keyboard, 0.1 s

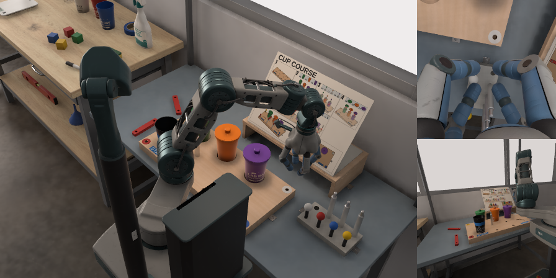R 296 1062 1022, -1 100 0, 99 1 14, 32, tips 0 -26 158, 25 0 158, 0 25 158, -25 0 158. Base. Camera 1226, 0 68 74, 100 0 0

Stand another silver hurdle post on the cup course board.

> d21 f3 s13 e2
